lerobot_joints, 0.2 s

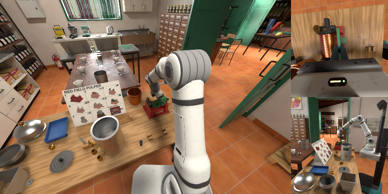R joints -14 26 104 -27 50 -82, 594 54 177, 14 -32 -94, -92 -39 -1, 8. Torso joints 480. Base. Camera 8 152 719, 75 2 -66, 2 -100 0
{"j1.pos": -14.0, "j2.pos": 25.8, "j3.pos": 104.0, "j4.pos": -26.8, "j5.pos": 49.6, "j6.pos": -81.7, "grip.pos": 7, "t1.pos": 480.0, "forward.pos": 0.0, "left.pos": 0.0, "turn_left.pos": 0.0}

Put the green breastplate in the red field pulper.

{"j1.pos": -14.3, "j2.pos": 25.8, "j3.pos": 104.0, "j4.pos": -26.9, "j5.pos": 49.7, "j6.pos": -81.4, "grip.pos": 0, "t1.pos": 480.2, "forward.pos": 0.0, "left.pos": 0.0, "turn_left.pos": 0.0}
